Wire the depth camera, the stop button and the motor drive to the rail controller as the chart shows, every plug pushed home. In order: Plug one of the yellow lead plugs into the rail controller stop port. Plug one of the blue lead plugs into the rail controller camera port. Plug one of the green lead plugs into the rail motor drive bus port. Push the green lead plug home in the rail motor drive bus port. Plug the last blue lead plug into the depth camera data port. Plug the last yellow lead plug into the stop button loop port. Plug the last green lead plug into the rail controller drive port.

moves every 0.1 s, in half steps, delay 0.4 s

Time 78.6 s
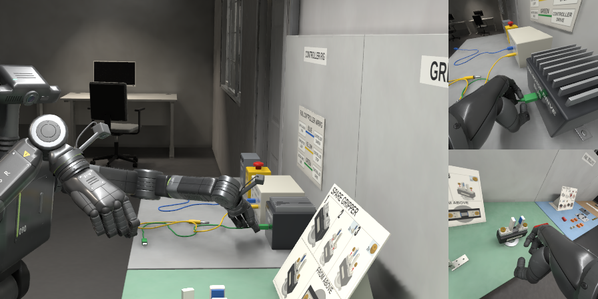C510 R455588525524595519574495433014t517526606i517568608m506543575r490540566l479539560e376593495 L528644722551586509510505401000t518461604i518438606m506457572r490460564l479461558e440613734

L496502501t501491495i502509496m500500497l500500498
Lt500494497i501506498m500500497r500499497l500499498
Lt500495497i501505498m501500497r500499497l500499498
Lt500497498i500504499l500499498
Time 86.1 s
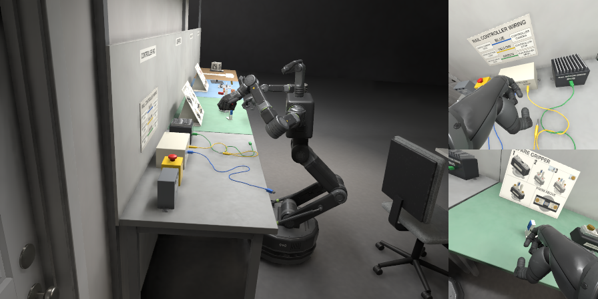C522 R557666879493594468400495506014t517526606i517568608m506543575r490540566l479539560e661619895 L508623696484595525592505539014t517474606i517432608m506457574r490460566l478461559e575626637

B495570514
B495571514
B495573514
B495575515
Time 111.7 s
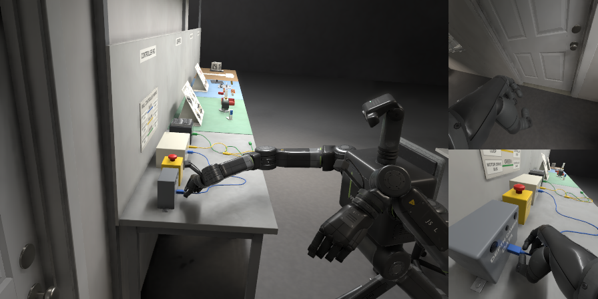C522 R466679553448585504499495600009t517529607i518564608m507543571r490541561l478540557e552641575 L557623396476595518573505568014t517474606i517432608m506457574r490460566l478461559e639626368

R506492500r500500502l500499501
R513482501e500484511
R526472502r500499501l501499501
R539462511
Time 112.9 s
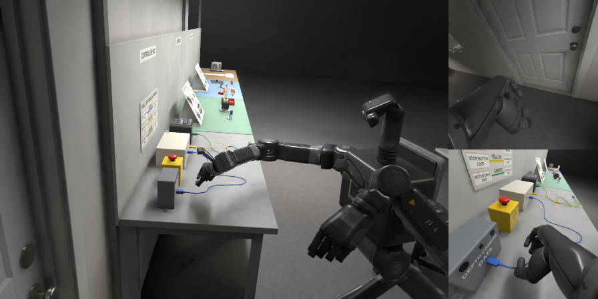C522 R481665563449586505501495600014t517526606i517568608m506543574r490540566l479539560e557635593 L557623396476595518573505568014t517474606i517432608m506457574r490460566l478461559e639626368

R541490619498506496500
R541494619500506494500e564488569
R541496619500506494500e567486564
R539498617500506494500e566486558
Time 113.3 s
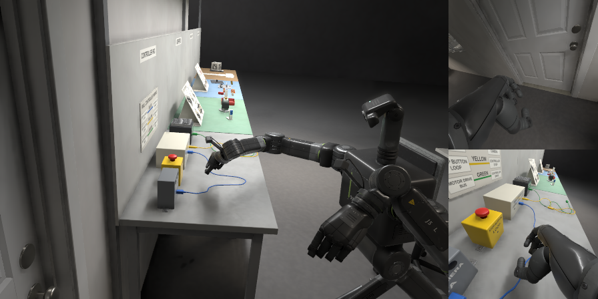C522 R489661585451587506504495600014t517526606i517568608m506543574r490540566l479539560e567633610 L557623396476595518573505568014t517474606i517432608m506457574r490460566l478461559e639627368

R541500619500506497500
R541502619501506496500
R542500617501506496500
R541500619500506494500
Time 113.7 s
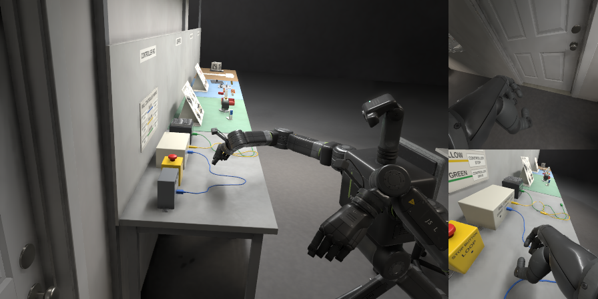C522 R496660608455589508508495600014t517526606i517568608m506543574r490540566l479539560e580631622 L557623396476595518573505568014t517474606i517432608m506457574r490460566l478461559e639626368

R541500619
R541502619500504497500
R540506616500506497500
R539510614498506496500
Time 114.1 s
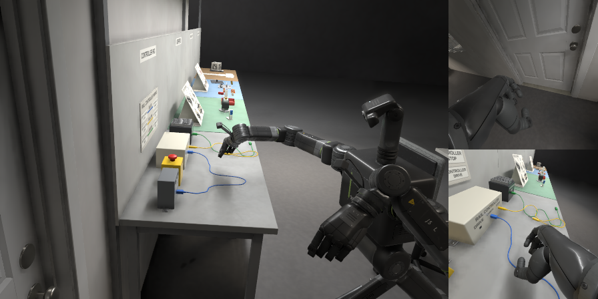C522 R504660630458590509511495599014t517526606i517568608m506543574r490540566l479539560e593630631 L557623396476595518573505568014t517474606i517432608m506457574r490460566l478461559e639627368

R539518612500506494500
R537526610501506496500
R537534610501506496500
R537540607500506497500
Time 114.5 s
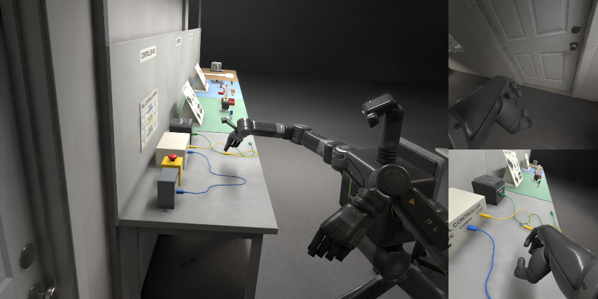C522 R511661653460591510514496599014t517526606i517568608m506543574r490540566l479539560e604630636 L557623396476595518573505568014t517474606i517432608m506457574r490460566l478461559e639627368

R537542605500504497500
R534540593500504497500
R528536579500504497500
R520528559
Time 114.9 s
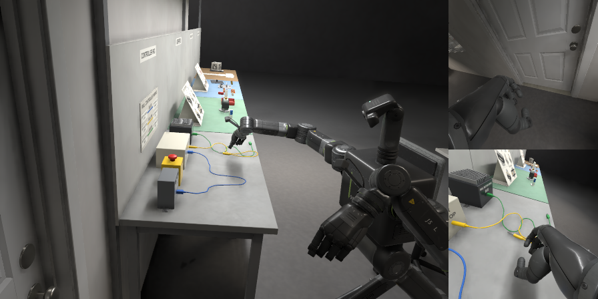C522 R518667675464592511518495598014t517526606i517568608m506543574r490540566l479539560e610629638 L557623396476595518573505568014t517474606i517432608m506457574r490460566l478461559e639627368

R515520540501502499500
R508510524
hold
hold
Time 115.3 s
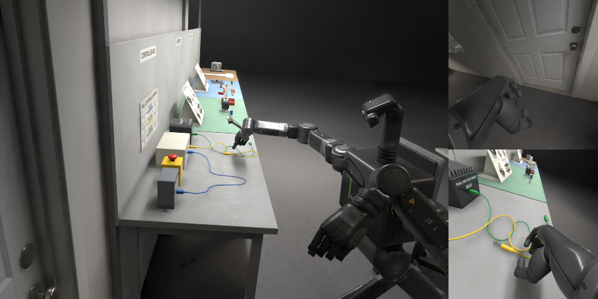C522 R524674691465593511520496598014t517526606i517568608m506543574r490540566l479539560e612629638 L557623397476595518573505568014t517474606i517432608m506457574r490460566l478461559e639627368

hold
hold
hold
R500502497
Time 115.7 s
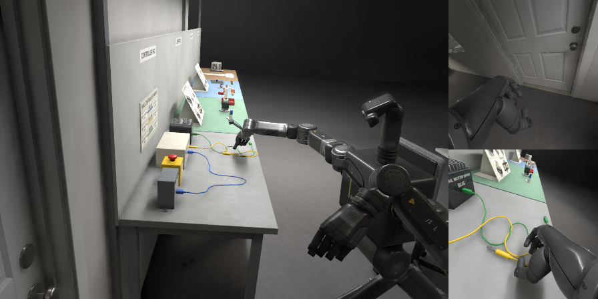C522 R525676695466593512520495598014t517526606i517568608m506543574r490540566l479539560e611629638 L557623397476595518573505568014t517474606i517432608m506457574r490460566l478461559e639627368

R500502494
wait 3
R489506500
R473512503500502500500
R452524505
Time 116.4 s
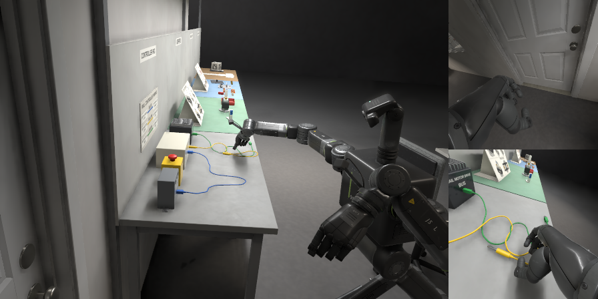C522 R525676694466593512520495598014t517526606i517568608m506543574r490540566l479539560e611629638 L557623397476595518573505568014t517474606i517432608m506457574r490460566l478461559e639627368

R438534508e424514471
R437542507500502500500
R445538507
R468540503
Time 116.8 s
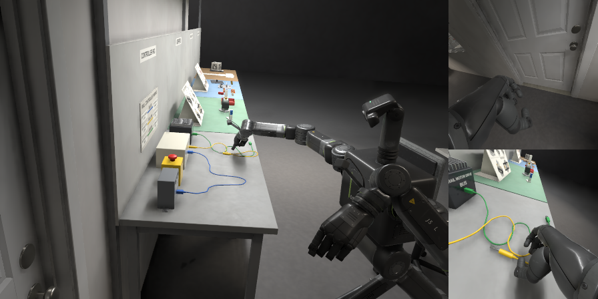C522 R520678695466593512521495598014t517526606i517568608m506543574r490540566l479539560e605631636 L557623397476595518573506568014t517474606i517432608m506457574r490460566l478461559e639627368

R486534501
R500524500
R506516500
R510508498
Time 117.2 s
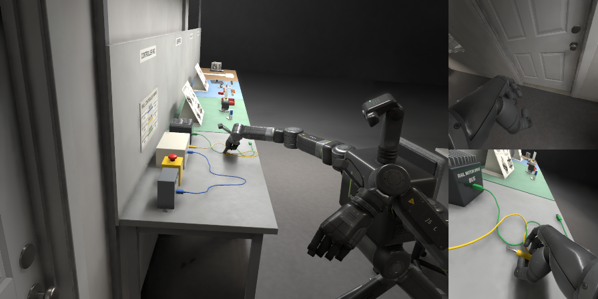C522 R510686696466593512522496598014t517526606i517568608m506543574r490540566l479539560e591635630 L557623396476595518573505568014t517474606i517432608m506457574r490460566l478461559e639626368

R514504497
R515502498
R513502498
R508504500m501501501
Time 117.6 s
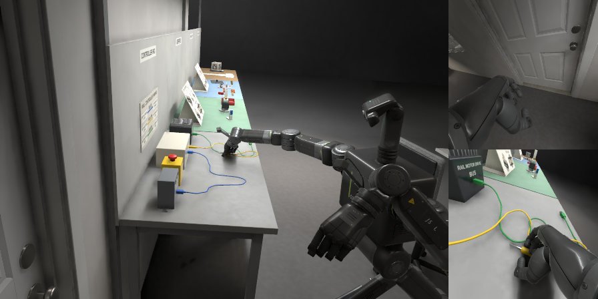C522 R510689696466593512522495597014t517526606i517568608m506543574r490540566l479539560e591636629 L557623397476595518573505568014t517474606i517432608m506457574r490460566l478461559e639626368

R506504500i500499500
hold
hold
hold
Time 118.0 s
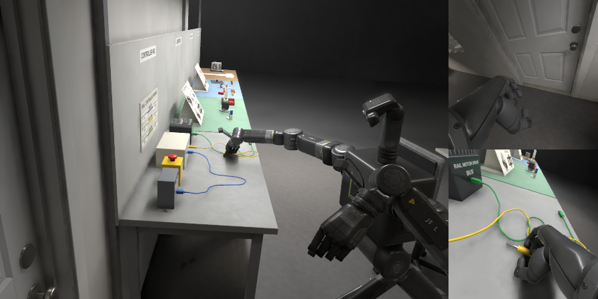C522 R512689696466593512522495597014t517526606i517568608m506543574r490540566l479539560e594635631 L557623396476595518573505568014t517474606i517432608m506457574r490460566l478461559e639626368

Rt500505500i500495500m499500501
hold
hold
Rt500502500i500495500m500500501
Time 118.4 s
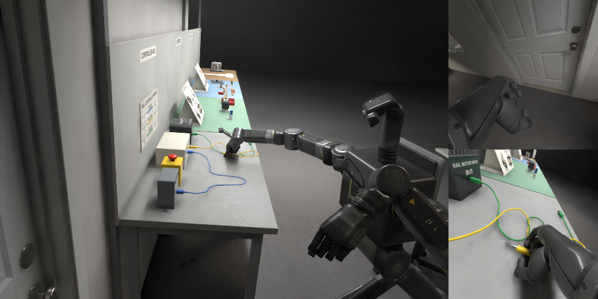C522 R512689696466593512522495597014t517526606i517567607m507544574r490540566l479539560e594635631 L557623396476595518573505568014t517474606i517432608m506457574r490460566l478461559e639626368

Ri501495500
Rt500502500i500500499
Rt500503500i500502500
Rt500503500
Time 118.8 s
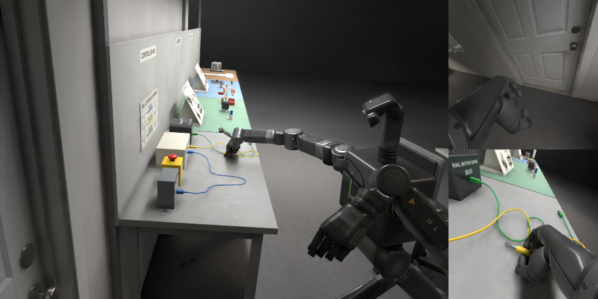C522 R512689696466593512522495597007t517531606i518563608m506543573r490540566l479539560e594635631 L557623396476595518573505568014t517474606i517432608m506457574r490460566l478461559e639626368

Rt500503500i500501500
Rt500503500
Rt500499499i500498499
Rt500501498i500496499m500500499r500500498l500501498
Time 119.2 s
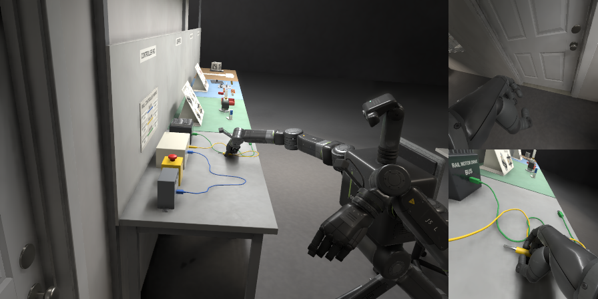C522 R512689696466593512522495597004t517534607i518562608m506543573r490540566l479539560e594635631 L557623396476595518573505568014t517474606i517432608m506457574r490460566l478461559e639626368

Rt501504497i501494498m500500497r500500497l500500497
Rm500500497r500500497l501500497
Ri501495498m500500497r500500497l501500497
Rm500500497r500500497
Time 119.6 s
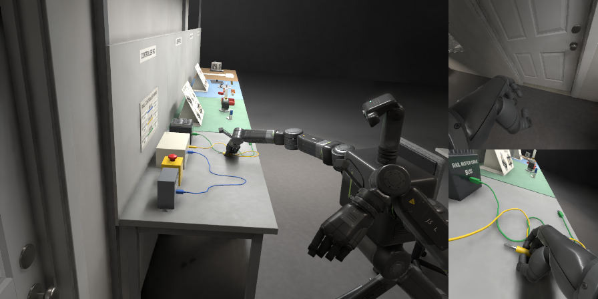C522 R512689696466593512522495597003t517535606i518562607m506543573r490540566l479539559e594635631 L557623396476595518573505568014t517474606i517432608m506457574r490460566l478461559e639626368

Rm500500497r500500497l500500498
Rm500500497r500500497l500500498
Rt500504498m500500497l500500498
Rt501506497i501493497m500500497r500501498l500501498
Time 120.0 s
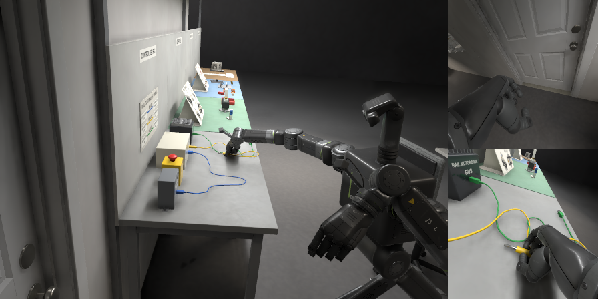C522 R512690696466593512522495597001t518536605i518560607m506544569r490540562l479539555e594635631 L557623396476595518573505568014t517474606i517432608m506457574r490460566l478461559e639626368

R500496497t501510495i502489495m500501498
R500486497m500501498r499501498l500501499
R501468496t500506497i501493497m500501498r499501498l500501499
R500454492t500505498i500495498l500501499
R495438476500498500500r500501499l500501499
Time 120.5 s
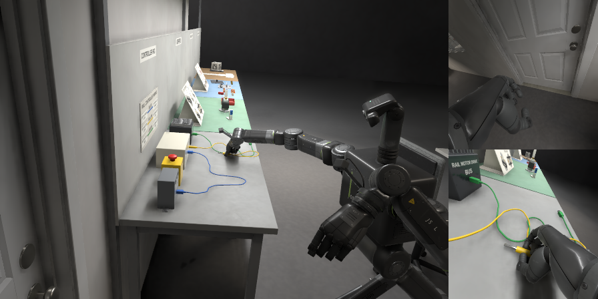C522 R512690696466593512522495597001t518536605i518560607m506544565r491540558l479540553e594635631 L557623397476595518573505568014t517474606i517432608m506457574r490460566l478461559e639626368

R488430457r500502499
R482428434500496500500
R476432416500494500500t501507497i501493497
R470442402500492500500t501508496i502492496
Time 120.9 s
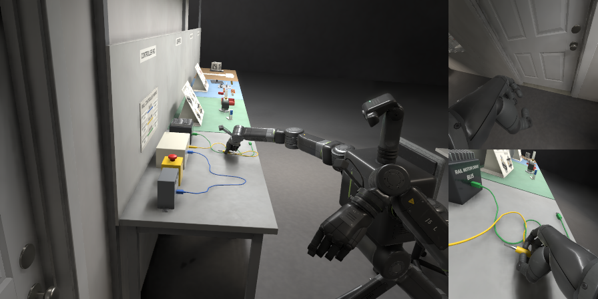C522 R512683695466593512522495597001t518536606i518559607m506545563r490541556l478541551e596633632 L557623397476595518573505568014t517474606i517432608m506457574r490460566l478461559e639626368

R470450394500492497500t501510495i502490495
R468466390500494497500t501511494i502489494
R467476385499494499500t501512493i502488493e475492488
R467490383499492499500t502513493e472494486
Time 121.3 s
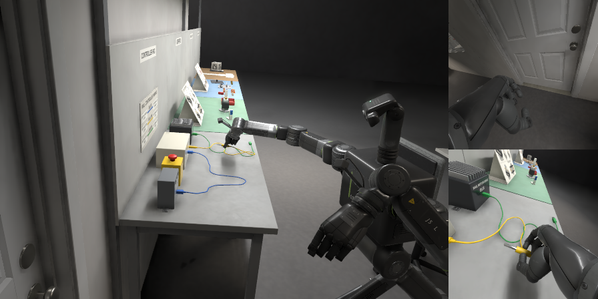C522 R508669682466593511519495598001t518536606i518559608m506545563r490543556l478542551e597630633 L557623396476595518573505568014t517474606i517432608m506457574r490460566l478461559e639626368

R465496381499492499500e468496482
R465502378500492497500t501511494i502489494e459498476
R465502378499492499500t501509495i502491495e451500471
R465504378499490499500t500505497i501494497
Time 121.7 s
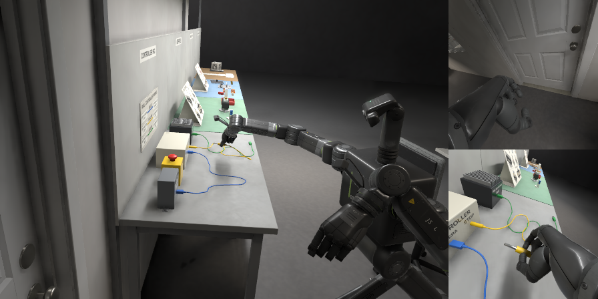C522 R502663661466593510514495599001t518536606i518559608m506545563r490543556l478542551e593629631 L557623396476595518573505568014t517474606i517432608m506457574r490460566l478461559e639627368

R465510381500492500500i501495497
R467520385501492499500
R467528385499492499500
R468538392499492499500
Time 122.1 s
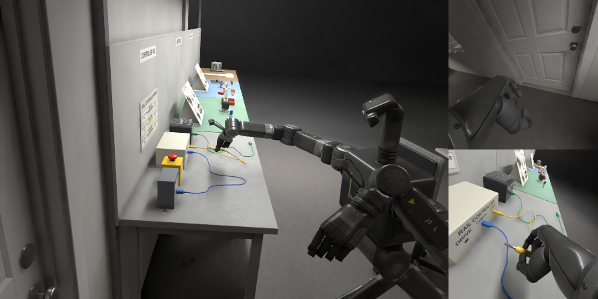C522 R495663638466594508509495599001t518536606i518559608m506545563r490543556l478542551e585630626 L557623396476595518573505568014t517474606i517432608m506457574r490460566l478461559e639626368

R466546401499494499500e448510450
R464550418500494500500
R459546438500496500500
R463538463
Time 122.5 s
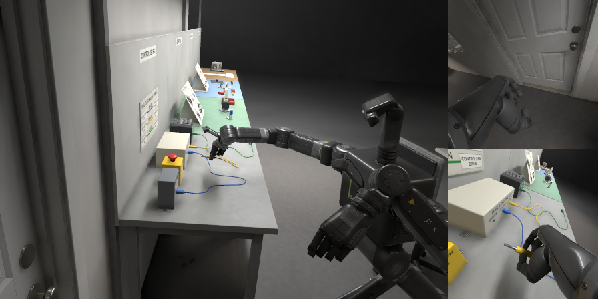C522 R489667616467594506503495600001t518536605i518559607m506545563r490543556l478542551e575632618 L557623396476595518573505568014t517474606i517432608m506457574r490460566l478461559e639626368

R467528483500498500500
R477518495t501506498i501494497
R487510499t501505498
R494504500
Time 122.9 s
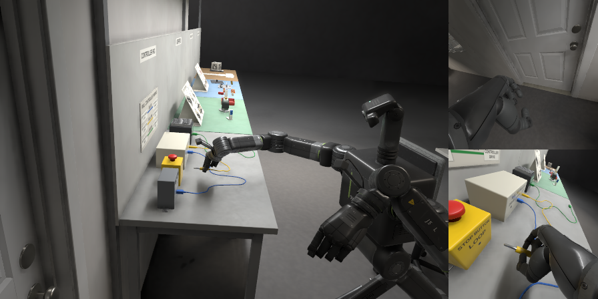C522 R481676601467594505500495600001t517536605i518559607m506545563r490543556l478542551e567635608 L557623396476595518573505568014t517474606i517432608m506457574r490460566l478461559e639627368

hold
hold
hold
hold
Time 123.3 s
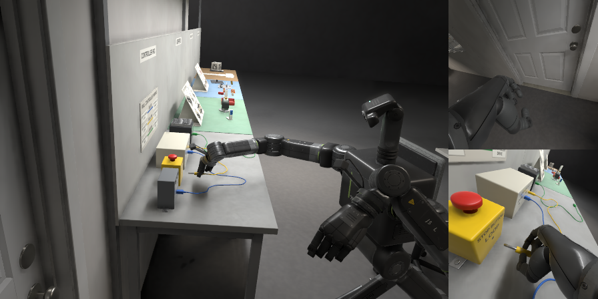C522 R477679599467594504500495600001t518536606i518559607m506545563r490543556l478542551e565636606 L557623396476595518573505568014t517474606i517432608m506457574r490460566l478461559e639627368

hold
hold
hold
hold
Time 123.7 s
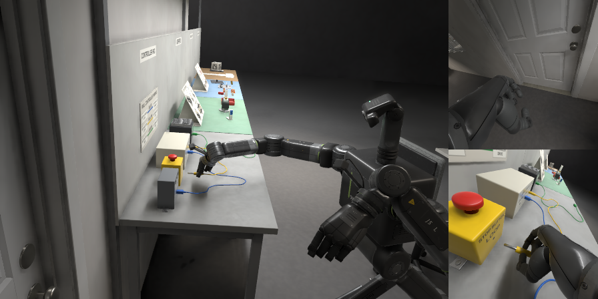C522 R477679600467594504499495600001t518536606i518559607m506545563r490543556l478542551e564636605 L557623396476595518573505568014t517474606i517432608m506457574r490460566l478461559e639627368

R503500503
hold
hold
R504502501
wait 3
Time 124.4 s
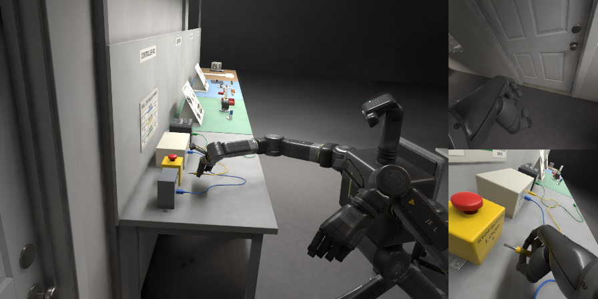C522 R477679600467594504499495600001t518536606i518559607m506545563r490543556l478542551e565636606 L557623396476595518573505568014t517474606i517432608m506457574r490460566l478461559e639627368

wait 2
R500500500
R494500500500502500500
R487498499500504503500
R479498500500506503500
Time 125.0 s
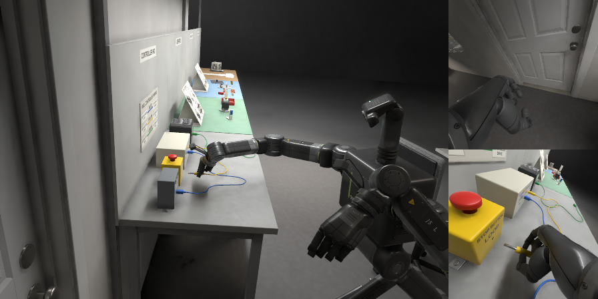C522 R477679600467594504499495600001t518536606i518559607m506545563r490543556l478542551e565636606 L557623396476595518573505568014t517474606i517432608m506457574r490460566l478461559e639627368

R474500498502506504500
R476500500500504503500
R479500500
R483500501
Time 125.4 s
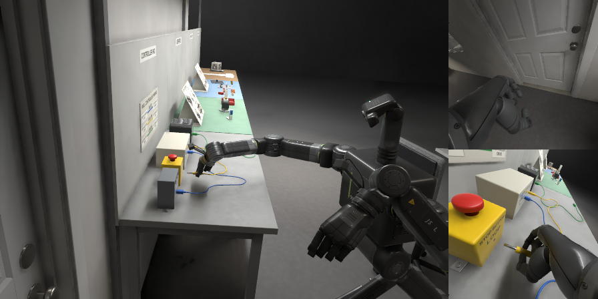C522 R475678600466594505502495600001t518536606i518559607m506545563r490543556l478542551e563636603 L557623396476595518573505568014t517474606i517432608m506457574r490460566l478461559e639627368

R486500501
R489500500
R492500500
hold
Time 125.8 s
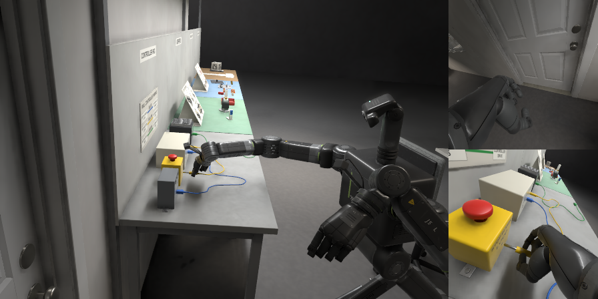C522 R470678600465594506504495600001t518536606i518559607m506545563r490543556l478542551e560636599 L557623396476595518573505568014t517474606i517432608m506457574r490460566l478461559e639627368

hold
hold
R497500500t500507497
R493500499t501508496i502493496
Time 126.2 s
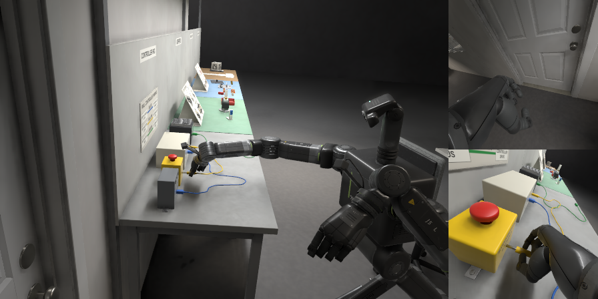C522 R468678600465594506504495600001t518536606i518559607m506545563r490543556l478542551e559636597 L557623396476595518573505568014t517474606i517432608m506457574r490460566l478461559e639627368

R487500499
R486500498
R483500498t501510495i501491495
R484500499t502511494i501489494
R490502499t504513493i502487493
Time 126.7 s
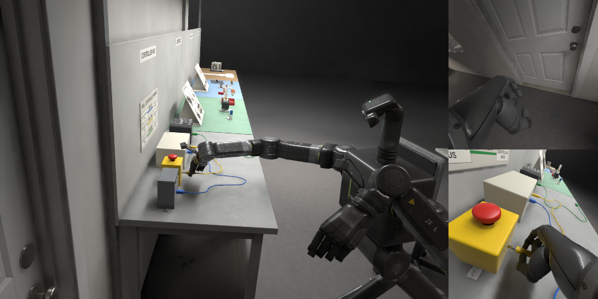C522 R467678600465594506504495600001t517536606i519559607m506545563r490543556l478542551e558636595 L557623396476595518573505568014t517474606i517432608m506457574r490460566l478461559e639627368

Rt504515492i503486492
Rt504516491i503484491
R499500499t504517490i503483489
hold
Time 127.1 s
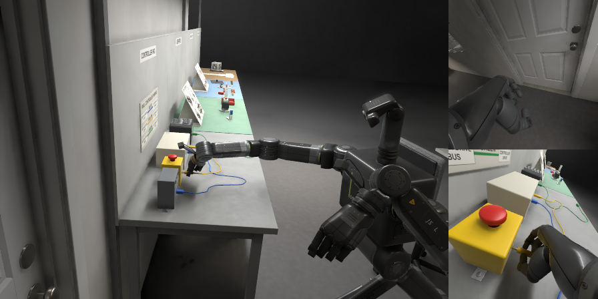C522 R464678600465594506504495600001t516537605i519560608m506545563r490543556l478542551e557636592 L557623396476595518573505568014t517474606i517432608m506457574r490460566l478461559e639627368

Rt502509495i502491495
Rt500500499i500499500
R500502500t500499500i500501500
Rt500498500i500502500
R506502500500498503500t500498500i500502499
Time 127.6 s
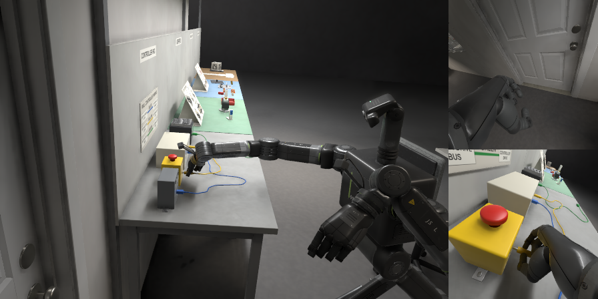C522 R464678600465594506504495600001t516537605i518560608m506545563r490543556l478542551e557636592 L557623396476595518573505568014t517474606i517432608m506457574r490460566l478461559e639627368

R514502502500498508500t500496502i499503500
R527504503501496514500t500496501i499504500
R536506503500496521500e538504568
R538506503500494524500t501498500i500501500m500499505r500498504l500499504
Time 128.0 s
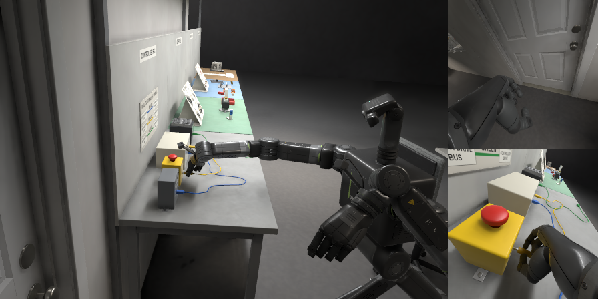C522 R464678599465593506503495600004t516535605i518562608m506545563r490543556l478542551e557636592 L557623396476595518573505568014t517474606i517432608m506457574r490460566l478461559e639627368

R534506501500496521500t501498500m500499506r500499504l500499503
R523504502499496513500t501498500m500500506r500498507l501498506
R511504500m500500506l500499503
R503502500m500500505r500500503l500500503
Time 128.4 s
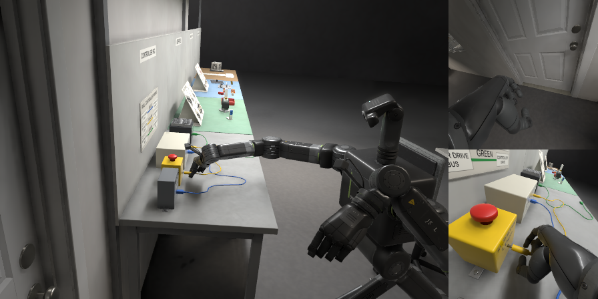C522 R469679600453588505501495600009t516531606i517566608m506544564r490542557l478541552e564637604 L557623396476595518573505568014t517474606i517432608m506457574r490460566l478461559e639626368

Rm500500504r500500502l500500502
Rm500500502r500500502
hold
Rr500500502l501500501
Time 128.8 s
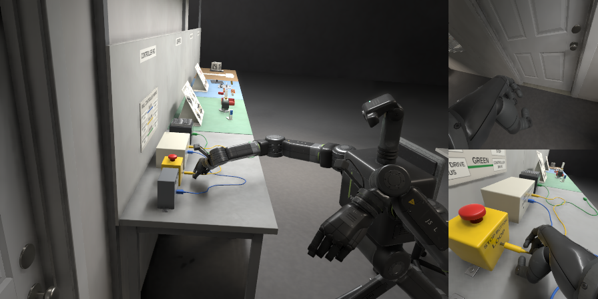C522 R472679600448585504500495600010t517529606i518565608m506544572r490541563l478540557e567638608 L557623396476595518573505568014t517474606i517432608m506457574r490460566l478461559e639627368

Rt500503500i500497500
R503500500t501505500i501495500
R504500501i501495500
Rt500503500i500495500
Ri500495500
R500502500t500501500i501495500
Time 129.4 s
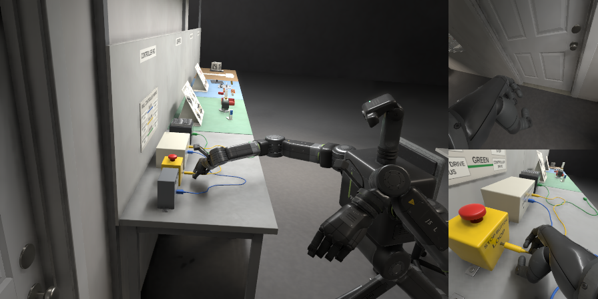C522 R472679600448586504500495600007t517532606i518563608m506544574r490541566l479539559e567638608 L557623396476595518573505568014t517474606i517432608m506457574r490460566l478461559e639627368

R499502499t500502500i501495500
R496502499t500503500i500500499
R491500498t500503500
R486500498t500500499i500497499
